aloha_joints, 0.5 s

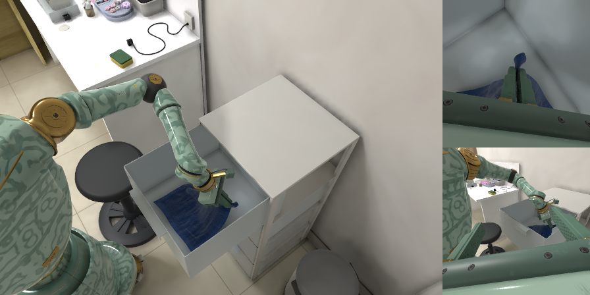R joints 60 34 -35 102 -74 87 -96, 449 -51 1057, -34 94 -8, 91 35 22, 110. L joints 61 69 -71 113 -161 74 46, 532 376 773, 50 12 -86, 22 -98 -1, 4. Torso joints 234. Camera 716 -85 1738, -24 55 -80, 91 41 0
[1.060, 1.204, -1.237, 1.969, -2.818, 1.283, 0.808, 0.04, 1.039, 0.589, -0.608, 1.784, -1.291, 1.522, -1.668, 1.00, 0.234]

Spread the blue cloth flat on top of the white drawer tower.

[1.289, 1.303, -1.173, 2.171, -2.714, 1.558, 0.676, 0.00, 1.037, 0.588, -0.609, 1.782, -1.292, 1.523, -1.671, 1.00, 0.235]
